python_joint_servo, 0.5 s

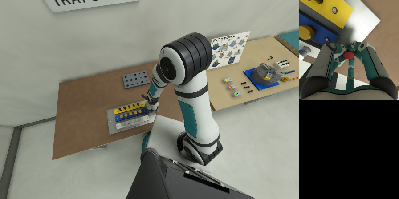R joints -51 35 134 2 11 126, 280 275 46, 0 1 -100, 23 -97 -1, 25, tips 0 -20 146, 15 -12 145, 17 11 145, -6 21 145, -22 2 145. Torso joints 803. Base. Head 18 66. Camera -1 208 875, 39 12 -91, 30 -95 0
arm.servo_j([-0.890, 0.606, 2.345, 0.035, 0.184, 2.192])
arm.gripper.move(0.025)
arm.move_thumb(0.000, -0.020, 0.146)
arm.move_index(0.015, -0.012, 0.145)
arm.move_middle(0.017, 0.011, 0.145)
arm.move_ring(-0.006, 0.021, 0.145)
arm.move_little(-0.022, 0.002, 0.145)
torso.move(0.803)
base.move(0.000, 0.000, 0.000)
head.move(0.307, 1.147)

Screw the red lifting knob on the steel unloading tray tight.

arm.servo_j([-0.891, 0.599, 2.352, 0.009, 0.184, 2.448])
arm.gripper.move(0.009)
arm.move_thumb(0.001, -0.004, 0.137)
arm.move_index(0.005, 0.012, 0.134)
arm.move_middle(-0.010, 0.007, 0.133)
arm.move_ring(-0.010, -0.007, 0.132)
arm.move_little(0.007, -0.012, 0.130)
base.move(0.000, 0.000, -0.001)
